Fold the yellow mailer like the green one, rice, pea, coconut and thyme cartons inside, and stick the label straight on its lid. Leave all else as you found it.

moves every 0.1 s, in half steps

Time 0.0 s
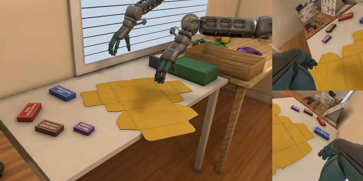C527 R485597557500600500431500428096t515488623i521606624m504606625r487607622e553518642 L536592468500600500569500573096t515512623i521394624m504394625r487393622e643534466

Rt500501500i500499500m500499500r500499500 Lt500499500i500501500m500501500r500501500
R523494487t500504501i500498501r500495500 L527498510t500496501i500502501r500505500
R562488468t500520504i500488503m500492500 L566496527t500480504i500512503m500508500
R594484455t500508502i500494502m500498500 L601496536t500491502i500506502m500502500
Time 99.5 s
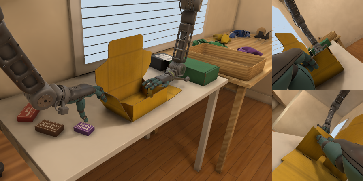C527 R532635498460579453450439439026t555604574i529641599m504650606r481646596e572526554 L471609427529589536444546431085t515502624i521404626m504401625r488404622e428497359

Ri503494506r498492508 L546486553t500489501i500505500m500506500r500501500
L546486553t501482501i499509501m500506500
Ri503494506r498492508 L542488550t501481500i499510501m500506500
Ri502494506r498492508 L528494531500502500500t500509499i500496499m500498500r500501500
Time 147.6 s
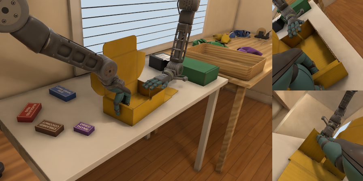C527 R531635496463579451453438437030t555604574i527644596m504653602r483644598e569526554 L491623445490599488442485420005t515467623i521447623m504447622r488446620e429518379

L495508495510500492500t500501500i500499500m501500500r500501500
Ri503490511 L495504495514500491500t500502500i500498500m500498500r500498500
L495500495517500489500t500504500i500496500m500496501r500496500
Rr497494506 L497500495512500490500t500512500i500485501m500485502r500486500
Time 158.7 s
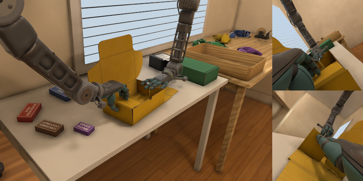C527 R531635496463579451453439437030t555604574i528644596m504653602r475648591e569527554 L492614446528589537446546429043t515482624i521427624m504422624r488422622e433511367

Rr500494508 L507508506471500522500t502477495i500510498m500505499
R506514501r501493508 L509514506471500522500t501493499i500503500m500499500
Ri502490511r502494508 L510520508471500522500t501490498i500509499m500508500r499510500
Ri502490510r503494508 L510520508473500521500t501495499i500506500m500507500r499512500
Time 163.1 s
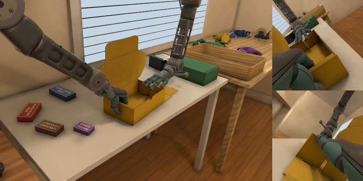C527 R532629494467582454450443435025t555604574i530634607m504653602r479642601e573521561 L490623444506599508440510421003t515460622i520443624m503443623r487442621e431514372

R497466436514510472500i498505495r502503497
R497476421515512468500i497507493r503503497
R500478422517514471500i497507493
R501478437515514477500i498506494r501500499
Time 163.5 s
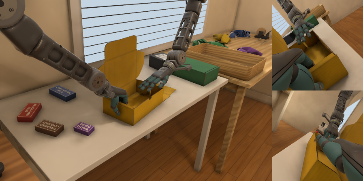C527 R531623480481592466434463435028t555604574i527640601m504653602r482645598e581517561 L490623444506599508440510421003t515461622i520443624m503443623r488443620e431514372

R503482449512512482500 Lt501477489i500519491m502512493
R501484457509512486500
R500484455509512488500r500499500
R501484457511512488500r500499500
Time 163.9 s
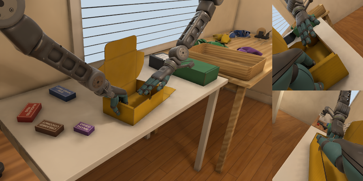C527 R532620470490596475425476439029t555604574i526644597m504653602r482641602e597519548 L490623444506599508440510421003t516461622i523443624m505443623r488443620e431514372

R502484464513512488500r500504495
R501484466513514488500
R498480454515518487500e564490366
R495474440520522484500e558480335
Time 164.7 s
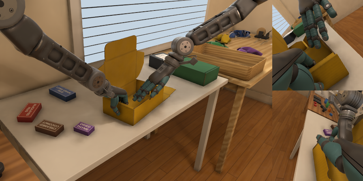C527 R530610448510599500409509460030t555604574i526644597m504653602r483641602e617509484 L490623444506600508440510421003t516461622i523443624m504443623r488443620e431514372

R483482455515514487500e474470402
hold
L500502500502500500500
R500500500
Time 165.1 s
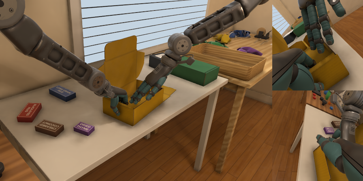C527 R528607443516598506407517467030t555604574i526644597m504653602r483642601e613505472 L490623444506600508440510421003t516462622i524444624m504444622r488444620e431514371

hold
Rr500499500
Rr499503496
R495506497500498500500 Lt498481492i496514494
R481516492500496500500e484530515 Lt498484494i496512495m501510494r501503499
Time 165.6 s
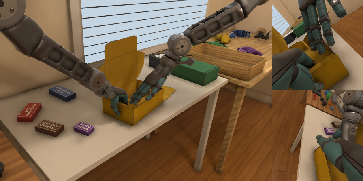C527 R527608442516599506407517466030t555604574i526644597m504653602r483642602e613506472 L490623444506599508440510421003t516462622i521443624m504444622r488444620e431514371

R477522491500494500500e478544526 L500502500498500502500t498486495m501509495
R486522497r500503496e484534525 L499504504492500507500t499488495i500511495m501508495r501502499
R498520498e489522520 L501506504488500510500t499489496i500510496m501507496
R500518500e492518517 L501506504485500511500i500509496
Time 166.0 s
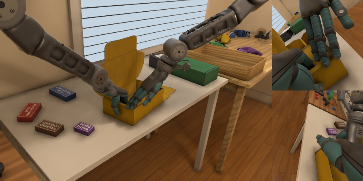C527 R525612441516599506408517464030t555604574i526644597m505654601r483642601e610513476 L490624444501600502439502420004t515463622i520444624m505444622r489444620e431515373

R500518502m500501499e492518517 L502506502485500511500t499489497i500508497m500505497r500501500
R502518502m499501499e492518517 L502508502485500513500r499500500
R502516502e493514513 L500508502488500510500i500507497m500504498
Rm499498502e495508505 L500506500493500505500t499487496i500507498m500505499r499499501
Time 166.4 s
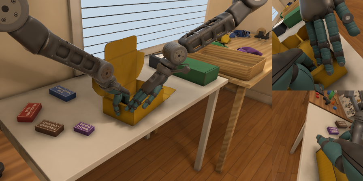C527 R524615441515599506408516464032t555604574i526644597m506658596r483642601e609516480 L490624444494600493440490421004t515464623i520444623m504445621r488444620e431517375

Rm498496504 L498506500
Rm498496505 L498506500500500502500
Rm498495506 Lr500501500
Rm497495505
Rm497494507
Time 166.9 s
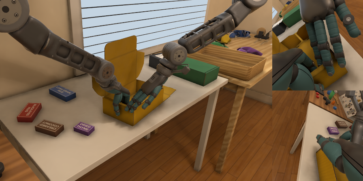C527 R524616441515599506408516463031t555604574i526644597m505656597r483642602e608516480 L490624444493599492440490421004t515464623i521445624m504445622r487444621e431517376

R503494503m497492508
R503478503m497491509r500504495
R503464503m497491509r500504494
R503458503m497493508r500504494
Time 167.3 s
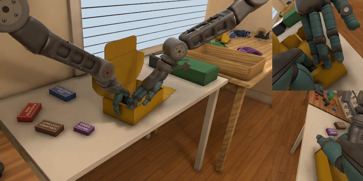C527 R525610441516599506408517464028t555604574i526644597m504649605r483643600e610515480 L490624444493599492440490421004t515464623i521445624m504445622r487444621e431517376

R507452504m497496505r500500499e521482509
R520440504m500501500r500499500e530484533
R523446505m502504496r500499500e530488543
R516470503m502505495r499504494e515494526
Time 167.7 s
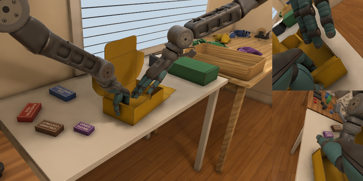C527 R528600442516599506408517464028t555604574i526644597m504650605r483639604e616511486 L490624444493599492440490421004t515464624i521445624m504445622r487444621e431517376

Re503498507
hold
Rm500501499
hold
Rr500503496
R498500502
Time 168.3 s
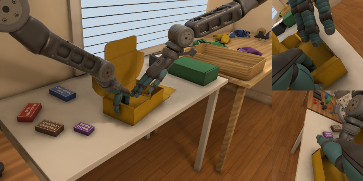C527 R529600442516599506408517464029t555604574i526644597m504653602r483642601e616511486 L490624444493599492440490421004t515464624i521445624m504445622r487444621e431517376

hold
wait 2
Rt501499501i499497503m500499501
Rt502492506i494479519m500482515r500499501
Rt498480512i490448530m499436523r502459520
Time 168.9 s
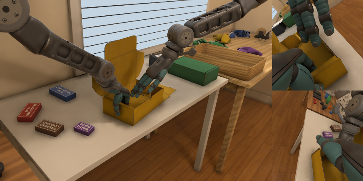C527 R528600442516599506408517464026t556602576i524638603m504648607r483641602e616511487 L490624444493599492440490421004t515464624i521445624m504445622r487444621e431517376

Rt488467512i492421524m501402494r505414505
Rt475458504i497429508m503416458r507407463
Rt472461495i501456497m502458455r505445444
Rt480474495i501484497r502486461
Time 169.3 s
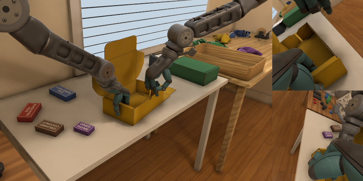C527 R528600442516599506408517464000t533558585i517554626m506545584r490540579e616511487 L490624444493599492440490421004t515464624i521445624m504445622r487444621e431517376

Rt489488495i500495499m500498493r500501489
Rm500500495r500500497
R495504497505504503500t497498499e497502493
R479508491515510514500i500498499e489506483
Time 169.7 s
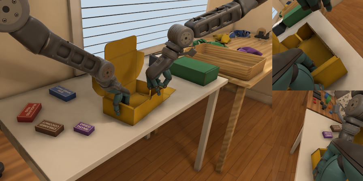C527 R528600442515599507408517465000t522546580i517549625m506544575r490540566e616511486 L490624444493599492440490421004t515464624i521445624m504445622r487444621e431517376

R466510487520516521500e483508476
R462510486519520527500e481510475
R460512485514520530500i500499500e478518487
R462512486510520531500i500500501e477522495
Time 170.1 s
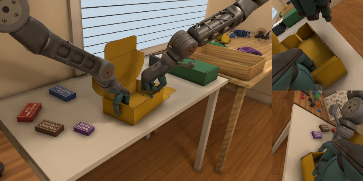C527 R520602440500598519402504479000t521545581i517548624m506544574r490540566e612514482 L490624444493599492440490421004t515464624i521445624m504445622r487444621e431517376

R461510490505518534500e475524501
R466510488501518535500e473528511
R468510489496516536500
R469510491494514538500
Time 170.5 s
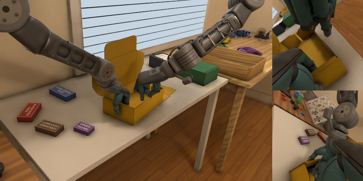C527 R512604437478595522402480492000t521544581i517547624m506544574r490540566e606520483 L490624444493599492440490421004t515464624i521445624m504445622r487444621e431517376

R471510494494510538500 Li500505498r500501500
R473510492492508537500
R473508492490508537500
R475510493488506536500
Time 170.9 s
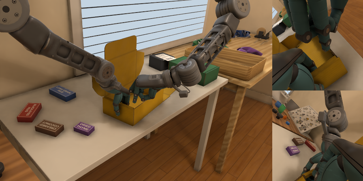C527 R505606435455587519411454500000t521544581i517547624m506544574r490540566e597528489 L490624444493599492440490421004t515464624i521445624m504445622r487445621e431517376

R481508494491504531500
hold
hold
Lr500502499
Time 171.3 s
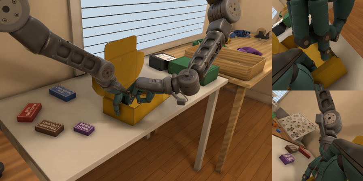C527 R502607434444581516418442503000t521544581i517547624m506544574r490540566e591532490 L490624444493599492440490421004t515464624i521444624m504445622r487445621e431517376

hold
R500508502
R500524502
R500534502
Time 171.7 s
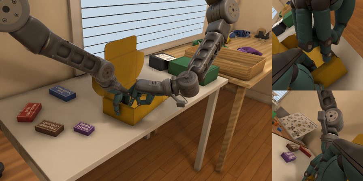C527 R502610435444581516418443503000t521544581i517547624m506544574r490540566e590532490 L490624444493599492440490421004t515464624i521445624m504445622r487445621e431517376

R500530500
R502524500
hold
R503516507500500498500
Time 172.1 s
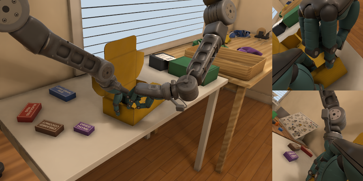C527 R502612433443581516419442503000t521544581i517551626m506544574r490540566e587533489 L490624444493599492440490421004t515464624i521444624m504445622r487445621e431517376

hold
Ri500495499
R504506511
R505494513i501494498
R507492516i501492497
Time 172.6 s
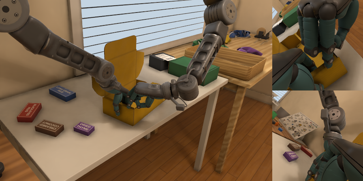C527 R502611434443581516419442503000t521544581i517551625m506544574r490540566e588533489 L490624444493599492440490421004t515464624i521444624m504445622r487445621e431517376

R507504514i501493498
R508514510i500496499
hold
R504512509i501492497
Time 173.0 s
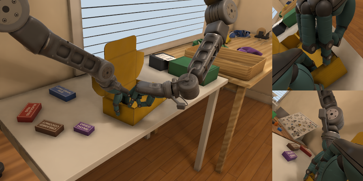C527 R503611435443581516419442503000t521544581i517551626m506544574r490540566e588533490 L490624444493599492440490421004t515464624i521444624m504445623r487445621e431517376

hold
R504512509
Ri501494498
hold
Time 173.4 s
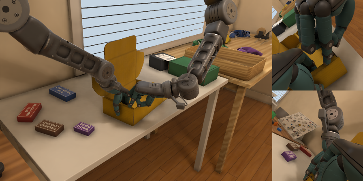C527 R502611435443581516419442503000t521544581i517549625m506544574r490540566e588533490 L490624444493599492440490421005t515464623i521444624m504445623r487445621e431517376

hold
R510520512i501493498
R511526517
R511526517i501491497
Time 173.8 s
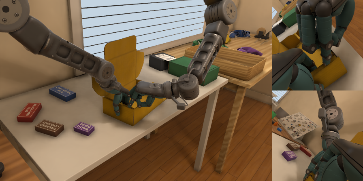C527 R503612435442580515419441503000t521544581i517552626m506544574r490540566e588533490 L490624444493599492440490421005t515464623i521444624m504444623r487445621e431517376

hold
hold
Ri502487495
hold
R508528518i502486495
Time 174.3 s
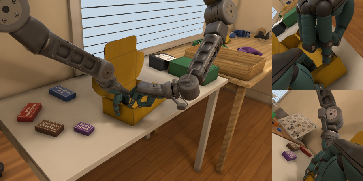C527 R503611435442580515419441504000t521544581i517550625m506544574r490540566e588533491 L490624444493599492440490421005t515463623i521443624m504444623r487445621e431517376

R510532519i502487495
hold
R509532516
Ri503484494
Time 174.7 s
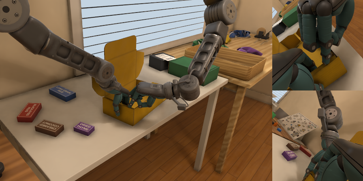C527 R503612435442580515420441504000t521544581i516553626m506544574r490540566e588533491 L490624444493599492440490421005t515463623i521443624m504444623r487444621e431517376

R506530518
Ri503483493
R506532518i503482493
R508534518i503481492
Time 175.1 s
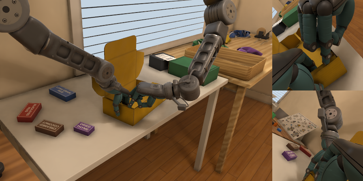C527 R503612435442580515420440504000t521544581i516553626m506544574r490540566e588533491 L490624444493599492440490421005t515463623i521443624m504444623r487444621e431517376

Ri504481493
Ri504480492
Ri504479492
Ri504478491
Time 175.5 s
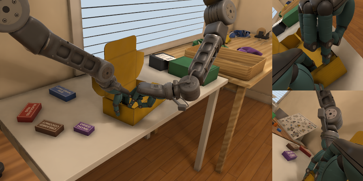C527 R503612435441580515420440504000t521544581i516553626m506544574r490540566e588533491 L490624444493599492440490421005t515463623i521443624m504444623r487444621e431517376

Ri504478490
Ri504477490
Ri504476489
R506534518i504474488
R506532518i505474488
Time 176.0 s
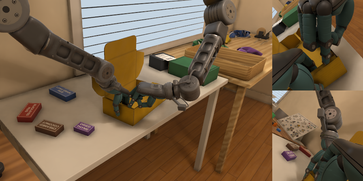C527 R503612435441579515420440504000t521544581i517553626m506544574r490540566e588533491 L490624444493599492440490421005t515463623i521443624m504444623r487444621e431517376

R503520513i504475489
R501508506i505475488
R500496502i505475487
R503488497i505478488
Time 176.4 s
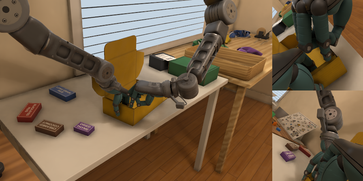C527 R502610436443580516419442503000t521544581i519537620m506544574r490540566e588533491 L490624444493599492440489421005t515463623i521443624m504444623r487444621e431517376

R505490495i504482489
Ri502494496
Ri499505504
Ri498511506
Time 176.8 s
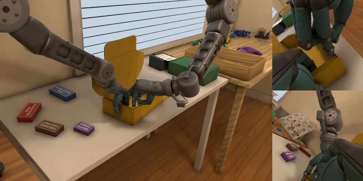C527 R503609435444581516418443503000t521543581i519539621m506544574r490540566e590533491 L490624444493599492440489421005t515463623i521443624m504444623r487444621e431517376

R504498501 Lt501483494i499509498m501508496r501503499
R515478507499494496500i499505502 Lt503473488i499515494m501511494r501504498
R528460512498488489500i499505502e562476534 Lt502474488i499515494
R537466520500480482500 L502504502t502477491i500513495
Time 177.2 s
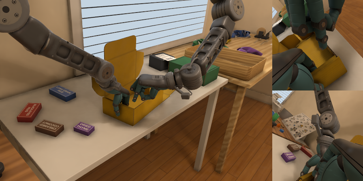C527 R507604437447584512415447499000t521544581i518547624m506544574r490540566e596530494 L490624444493599492440489421004t515463623i520444625m505444623r488445621e431517376

R536480522498474479500 Lt501482493i500508497m500509495r500502499
R535488526499472477500 Lt500487495i500505498m500506497r500501500
R536492524497472475500 L502504502t500491497i499503499m500504498
R536492524497472475500 L503504505t500497500i500501500m500501500
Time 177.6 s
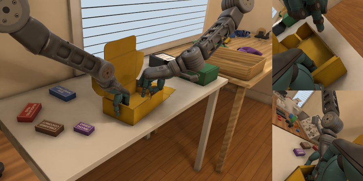C527 R515602441462592502409463481000t521544581i517548625m506544574r490540566e608523504 L490624444493599492440489421005t515464624i521444625m505445623r488445621e431517376

R535492526499472475500 Lt500501500i500499500m500498500r500498500
R534490524499472477500 Lt500501500i501498500m500497500r500497500
R530490521496474479500 L502502502t500498499i500499500m500499500r500499500
R533492526494476480500 Lt500500499i500498500m500498500r500498500
